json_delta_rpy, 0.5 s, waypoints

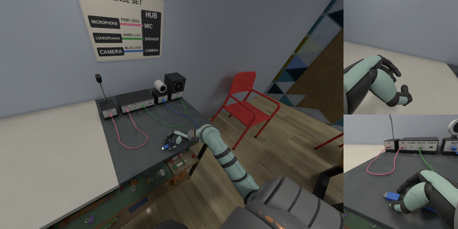R 417 -253 10, 0 74 -67, 100 1 0, 12, tips 14 22 105, 13 58 106, 5 36 62. L 476 357 171, 41 -71 -58, -87 -49 -1, 13, tips 14 -21 90, 14 -58 92, 5 -37 62. Base. Head -34 32. Camera 170 -49 492, 59 -47 -66, -55 -83 11

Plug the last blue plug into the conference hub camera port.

{"right": {"position": {"x": -0.4, "y": 0.2, "z": -2.0}, "rotation": {"roll": -0.1, "pitch": 0.2, "yaw": 0.0}, "grip": 0.00, "thumb": {"thumb_x": -1.5, "thumb_y": 8.5, "thumb_z": -0.9}, "index": {"index_x": -0.3, "index_y": -11.7, "index_z": -0.3}, "middle": {"middle_x": 0.0, "middle_y": 0.1, "middle_z": 0.2}}, "left": {"position": {"x": 0.0, "y": -0.4, "z": 0.2}, "index": {"index_x": -0.1, "index_y": 0.0, "index_z": 0.0}, "middle": {"middle_x": 0.0, "middle_y": -0.2, "middle_z": -0.6}}, "base": {"forward": 0.0, "left": 0.1, "turn_left": 0.0}, "head": {"pan": 0.1, "tilt": 0.0}}
